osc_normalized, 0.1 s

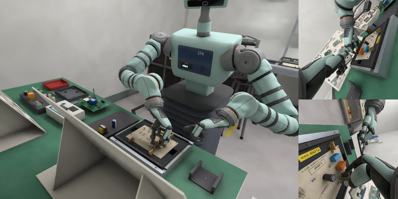R 567 133 51, 47 3 -88, -1 100 3, 9, tips 13 25 105, 13 56 105, 6 37 56. L 491 245 65, 42 -5 -91, -80 45 -39, 0, tips 54 -81 67, 19 -43 63, 4 -43 66. Camera 972 413 448, -70 -56 -43, -65 76 7

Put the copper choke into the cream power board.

[-0.002, 0.003, -0.006, 0.000, 0.000, 0.000, 1.00, -0.001, -0.021, 0.001, -0.005, 0.012, 0.000, 0.000, 0.000, 0.000, 0.000, 0.000, 0.000, 0.000, 0.000, 0.000, 1.00, 0.000, 0.000, 0.000, 0.000, 0.000, 0.000, 0.000, 0.000, 0.000]
